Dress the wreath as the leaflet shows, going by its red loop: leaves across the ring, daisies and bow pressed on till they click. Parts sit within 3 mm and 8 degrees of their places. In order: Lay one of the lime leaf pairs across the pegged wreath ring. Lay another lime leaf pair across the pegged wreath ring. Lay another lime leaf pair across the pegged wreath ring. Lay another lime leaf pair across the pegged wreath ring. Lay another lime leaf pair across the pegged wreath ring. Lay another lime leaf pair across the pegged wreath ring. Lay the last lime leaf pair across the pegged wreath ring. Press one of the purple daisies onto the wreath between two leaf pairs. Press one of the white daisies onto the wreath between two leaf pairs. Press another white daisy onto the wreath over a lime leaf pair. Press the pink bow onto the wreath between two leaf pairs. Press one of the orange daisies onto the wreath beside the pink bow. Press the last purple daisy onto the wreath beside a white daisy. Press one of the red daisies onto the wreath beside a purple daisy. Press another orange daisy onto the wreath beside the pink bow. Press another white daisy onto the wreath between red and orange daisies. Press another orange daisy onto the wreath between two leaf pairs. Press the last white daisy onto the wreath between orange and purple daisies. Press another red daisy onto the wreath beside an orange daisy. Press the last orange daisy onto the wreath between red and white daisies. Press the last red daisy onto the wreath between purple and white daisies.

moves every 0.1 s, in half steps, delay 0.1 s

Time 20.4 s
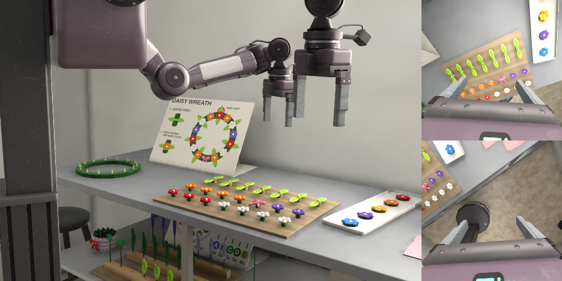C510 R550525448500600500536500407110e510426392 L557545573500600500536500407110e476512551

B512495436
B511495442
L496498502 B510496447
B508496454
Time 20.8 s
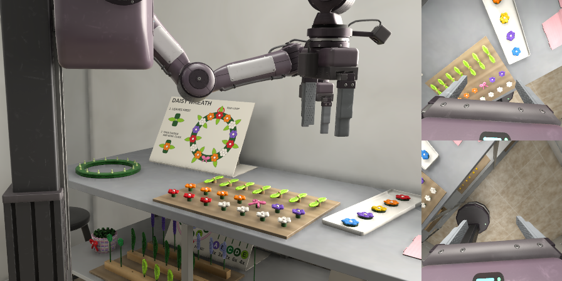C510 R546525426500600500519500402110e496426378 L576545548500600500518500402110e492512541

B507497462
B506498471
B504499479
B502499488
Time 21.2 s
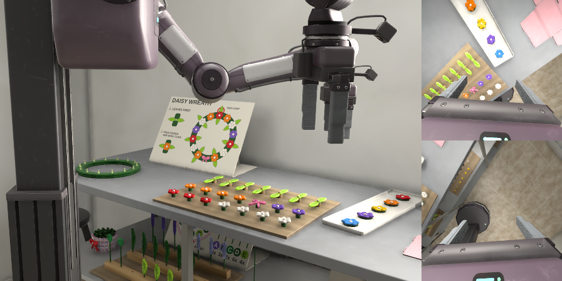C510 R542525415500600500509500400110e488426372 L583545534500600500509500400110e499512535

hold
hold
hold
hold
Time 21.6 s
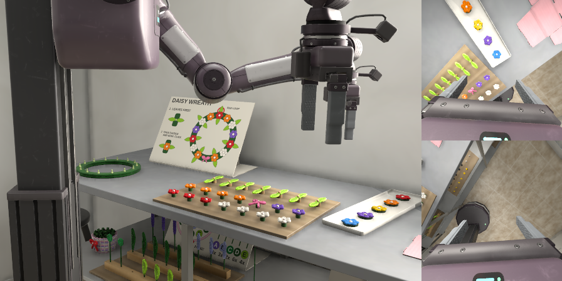C510 R541525414500600500508500400110e487426372 L584545533500600500508500400110e500512534

hold
hold
L496504504498496500500
L496514506496490502500
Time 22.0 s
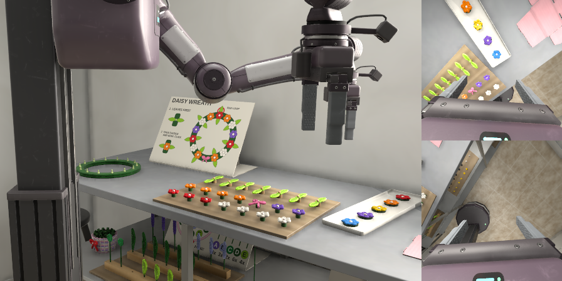C510 R542525414500600500508500400110e488426372 L584545533500600500508500400110e500512534

L496526512494482504500
L495536518494472506500e493510524
L497548524492464506500e487514530
L497558532494460504500e487514530
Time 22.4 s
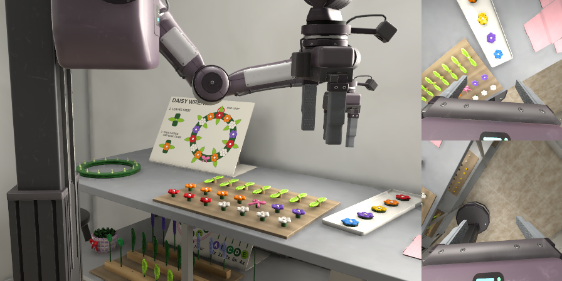C510 R542525414500600500508500400110e488426372 L584554536496600494529496404110e498515538

L495562544496456502500e487514530
L492564554500454500500e483516529
L490564562504454498500
L488560566508456498500
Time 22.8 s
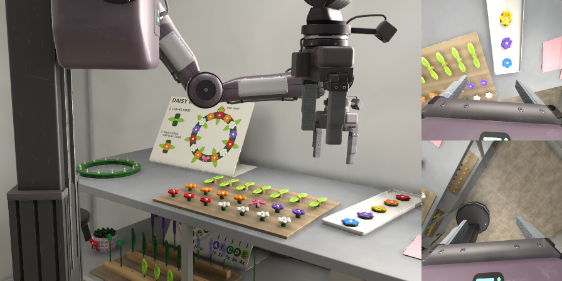C510 R542525414500600500508500400110e487426372 L583568547497600493560496420110e493519544

L486550566510460498500
L484542558510468498500
L485530546508476498500e494504512
L489516530504486498500
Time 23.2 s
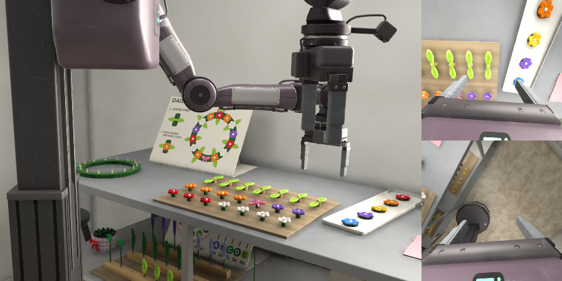C510 R541525415500600500508500400110e487426372 L580578559499600499578500437110e490521549

hold
L498500502
L498498500
hold
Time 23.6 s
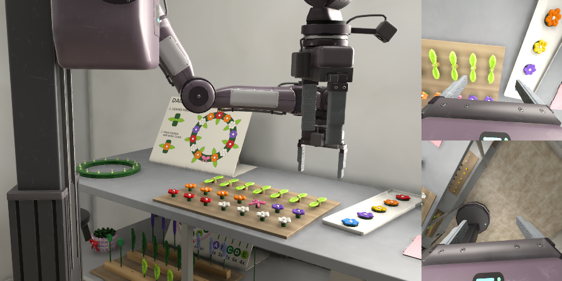C510 R542525414500600500508500400110e487426372 L580579561500600500579500439110e490521549

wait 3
L496496502
hold
L496498502
hold
hold
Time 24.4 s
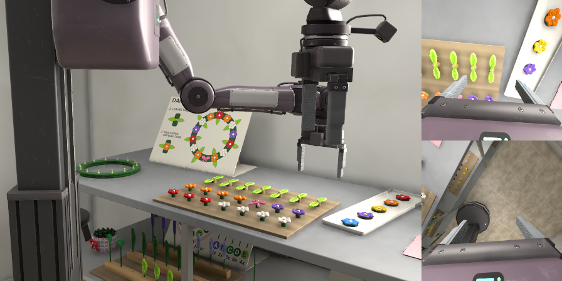C510 R541525414500600500508500400110e487426372 L579578561500600500579500439110e490521549

L498506502502498500460
L498516500502498498460
L496526500500500498460
L496536500
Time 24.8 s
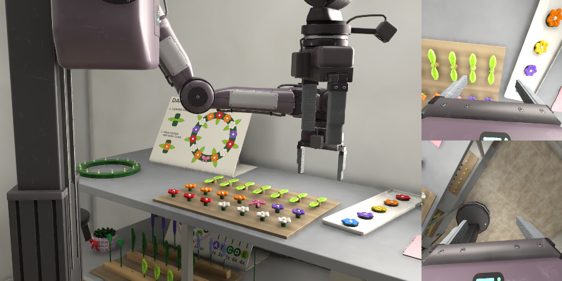C510 R542525414500600500508500400110e487426372 L580581561500600501580500440103e489521549

L498544500500500500460
L498546500500500500460
L496546502500500500465
L496542502
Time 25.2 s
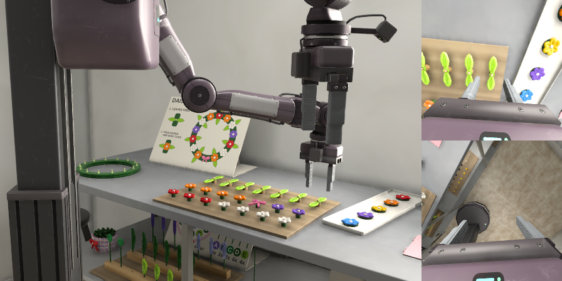C510 R542525414500600500508500400110e487426372 L579592560500600500580501439038e491520548

L498532502
L498524502
L498518500
L498514500
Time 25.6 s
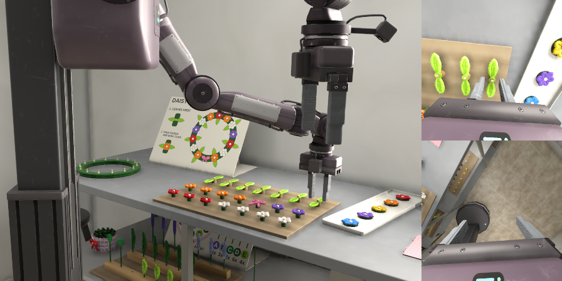C510 R541525414500600500508500400110e487426372 L579599560500600500580501439032e493519548

L498508502
L496504502
hold
L496498502500500498478
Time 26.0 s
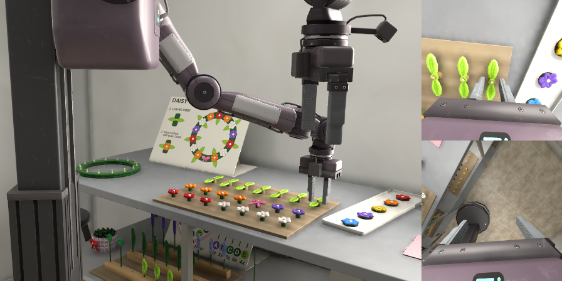C510 R542525414500600500508500400110e487426372 L579600560500600500580500439032e493519548

L498498502
L498500502500500500500
hold
hold
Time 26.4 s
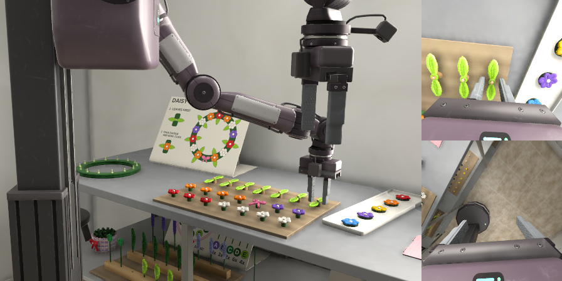C510 R541525414500600500508500400110e487426372 L579600561500600501580500439032e493519548

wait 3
L496498502500500500493
hold
L498498500
hold
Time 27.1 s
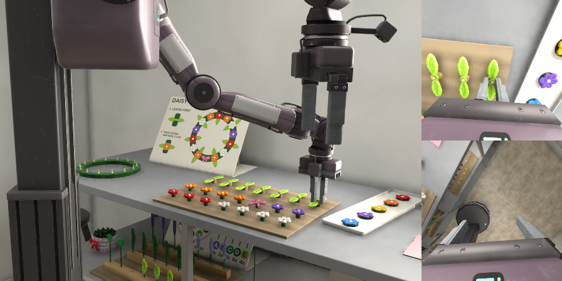C510 R541525414500600500508500400110e487426372 L579600561500600501580500439015e493519548

hold
L496484502
L496472502
L494464504
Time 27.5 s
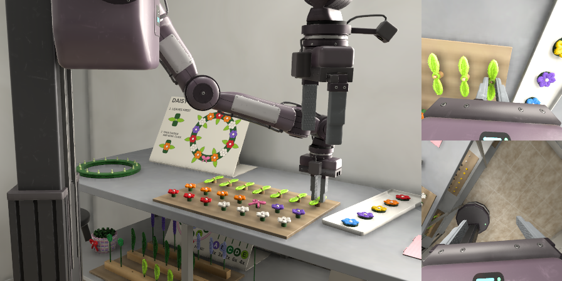C510 R542525414500600500508500400110e487426372 L579597561500600501580500439015e492520548

L488462508
L475470517500498500500
L457486531500496500500
L436496548500494500500
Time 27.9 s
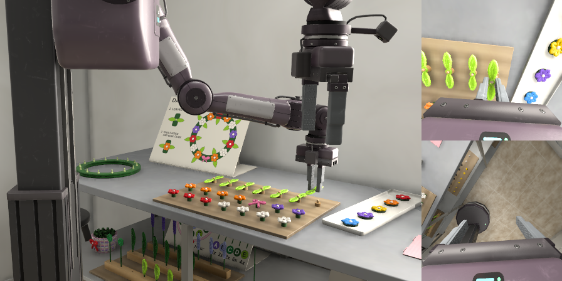C510 R542525414500600500508500400110e487426372 L574591564501600501580500441015e485524549

L420498562498492500500
L414498569498492500500
L412500569500492502500
L414500569500492502500
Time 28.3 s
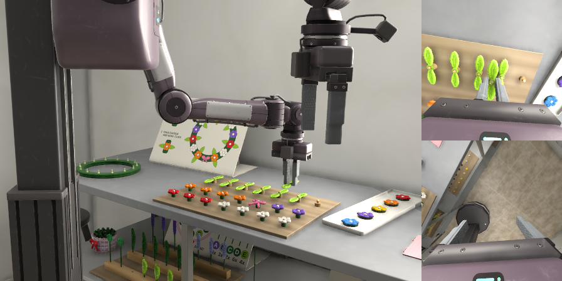C510 R541525414500600500508500400110e487426372 L559591577501600500583499445015e474529551

L416500569500492500500
L416500569500492500500
L416500569502492502500
L416500569502490502500
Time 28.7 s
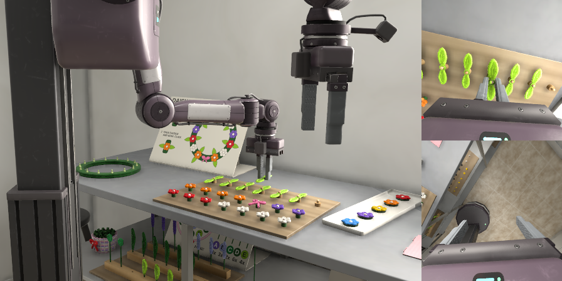C510 R541525414500600500508500400110e488426372 L538591594500600500587500451015e459532550

L416500567500490500500
L414500567500492500500
L414500567500492500500
L412500565500492500500
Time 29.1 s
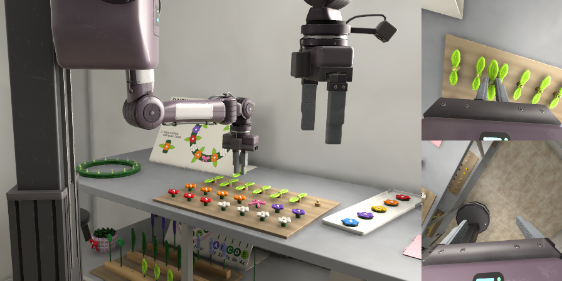C510 R541525415500600500508500400110e488426372 L520591609501600500590499457015e453533548

L412500563500492500500
L410500561500492502500
L408500557500492502500
L406498557502492500500
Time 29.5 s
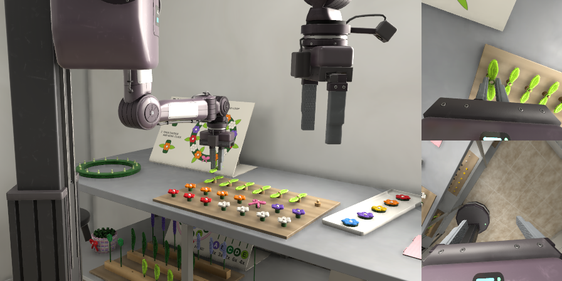C510 R541525415500600500508500400110e488426372 L503591621500600500592500462015e451533547

L404498553502492500500
L402500551500492500500
L401500547500492500500
L401500541500492502500
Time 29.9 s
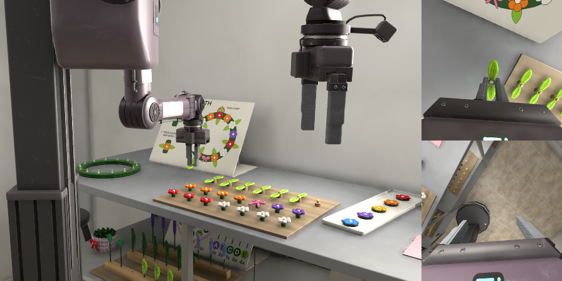C510 R541525415500600500508500400110e488426372 L479591634501600500595499468015e451533548

L399500537500492502500
L395498533500492500500
L393498527500490500500
L393500521500492500500
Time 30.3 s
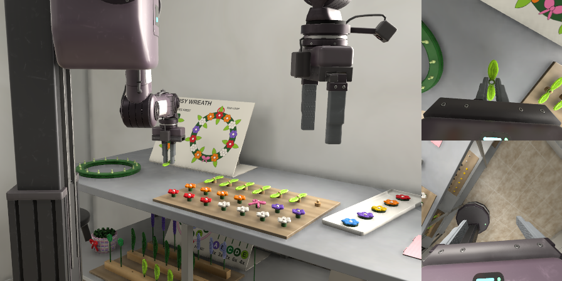C510 R541525415500600500508500400110e488426372 L460591641501600500596499473015e451533551

L391500515502492502500
L392498509502492502500
L390498503500492500500
L390500497500492500500
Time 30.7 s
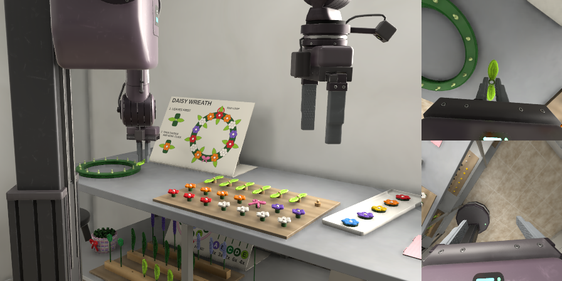C510 R541525415500600500508500400110e488426372 L436591644501600501598500479015e449532554

L392500491500492502500
L392500487500490502500
L394498483500492500500
L411500481500494500500
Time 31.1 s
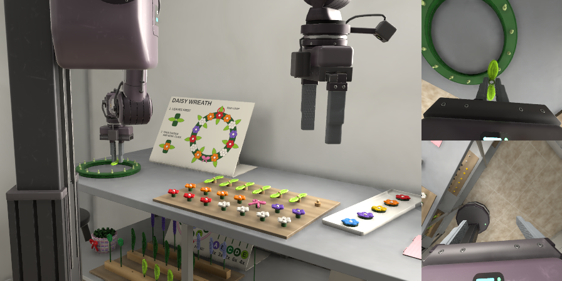C510 R541525415500600500508500400110e488426372 L410591642501600500599499486015e444531559

L430500484500494500500
L454500487
L472498491500498502500
L486498496
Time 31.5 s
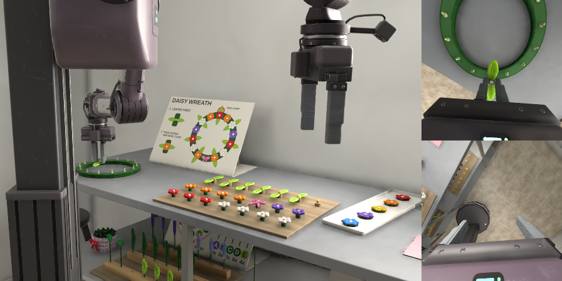C510 R541525415500600500508500400110e488426372 L399591639501600500599499489015e442531560

hold
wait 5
L500502500
hold
hold
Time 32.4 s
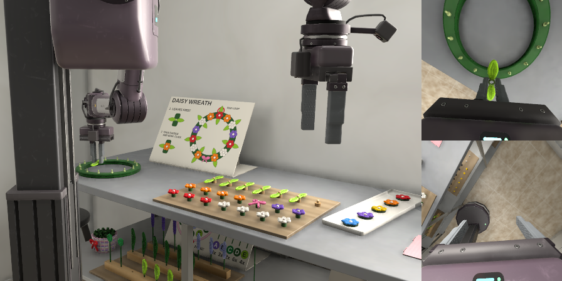C510 R541525415500600500508500400110e488426372 L398591639500600500599500489015e441531560

L498500498
hold
hold
L500508500
L500520502
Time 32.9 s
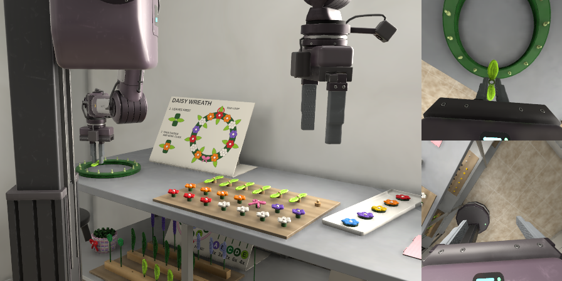C510 R541525415500600500508500400110e488426372 L399592639500600500599500489015e441531560

L498528502500498500500
L498528502
L498526500
L498520500
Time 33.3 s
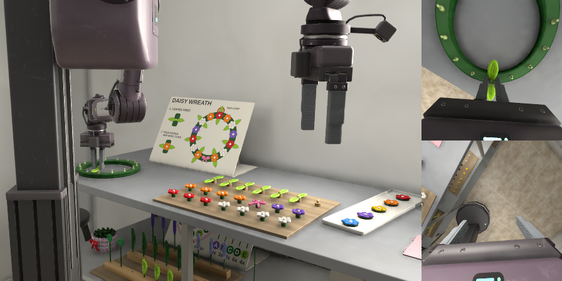C510 R541525415500600500508500400110e488426372 L399598639500600500600500490015e441531560

L498514500
L498512500
hold
hold
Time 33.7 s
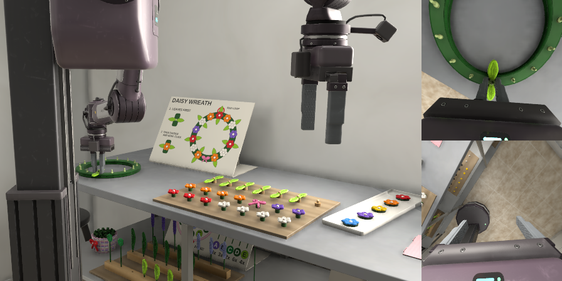C510 R541525415500600500508500400110e488426372 L399601639500600500600500490015e440531561

hold
L500500498500500500515
L500500498500500500510
hold
L498500500
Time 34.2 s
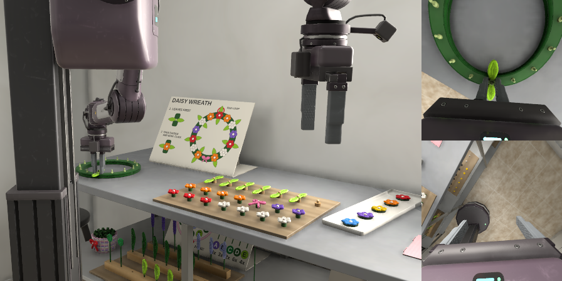C510 R541525415500600500508500400110e488426372 L399601639500600500600500490025e440531560

hold
hold
L498492500
L498480500
L500470500
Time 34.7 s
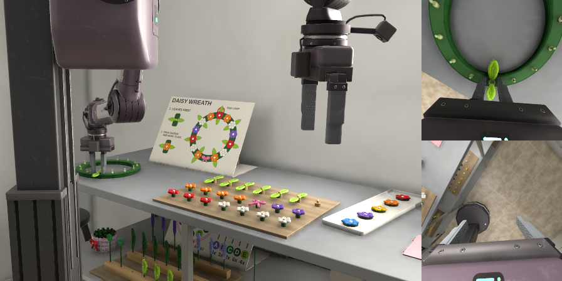C510 R541525415500600500508500400110e488426372 L399600639500600500600500490025e440531560

L504462498
L518464497500502498507
L536474497500504498500
L560486496500506500500
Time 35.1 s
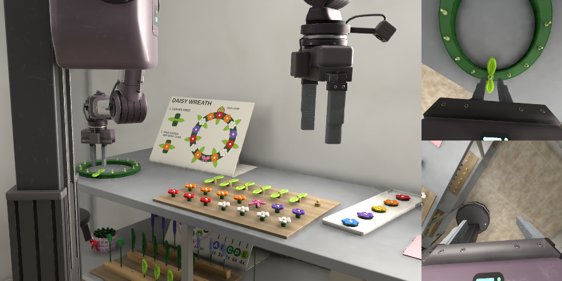C510 R541525415500600500508500400110e488426372 L402592639500600501599500489025e443531558

L584494497500508500500
L600500497500510500500
L602500497500508500500
L604500497500508498500
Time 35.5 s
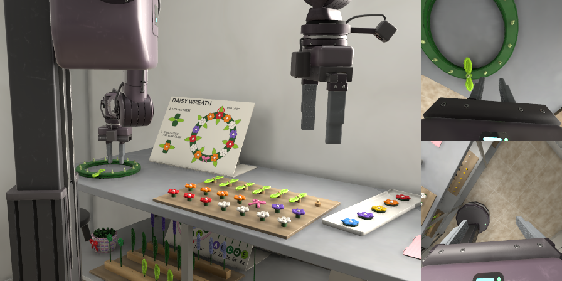C510 R542525415500600500508500400110e488426372 L421591638500600501599500483032e448533551

L602498499500510498500
L602500499500510500500
L602500499500510500500
L602500499500510498500
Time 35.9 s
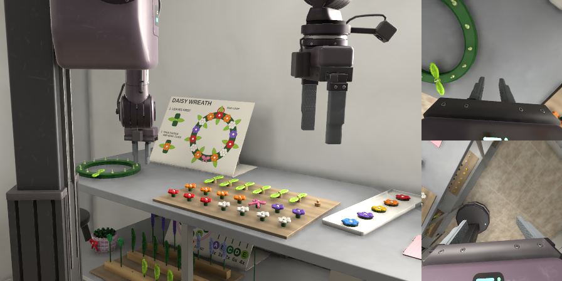C510 R541525415500600500508500400110e488426372 L441591637500600501597500477032e450533547

L604500497500508498500
L604500495498508498500
L602498495500510500500
L602498491500510500500
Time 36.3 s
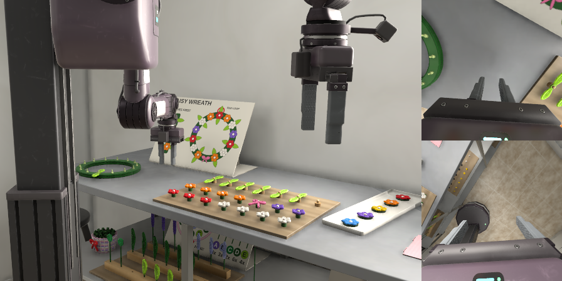C510 R541525415500600500508500400110e488426372 L467591636500600500595500469032e450533548

L600500487500510498500
L601498483500510498500
L601498481500510498500
L601498475500510498500
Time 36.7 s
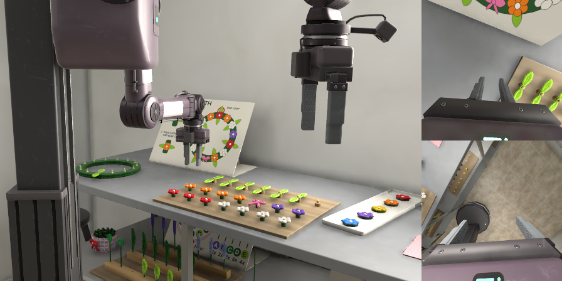C510 R541525415500600500508500400110e488426372 L490591633500600501593500462032e452533551

L599498469500510500500
L595498463500508500500
L593500457500508498500
L589500453500510498500
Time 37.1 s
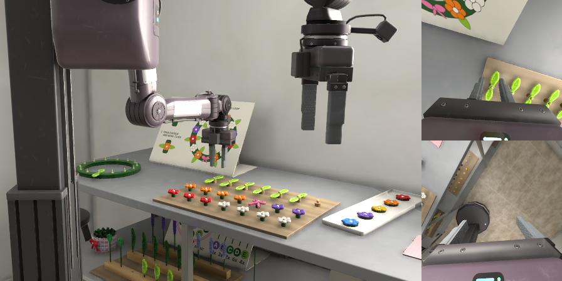C510 R541525415500600500508500400110e488426372 L512591625500600501590501456032e457532554

L588498447500510500500
L582498438500510500500
L576498432500510498500
L572498426498510498500
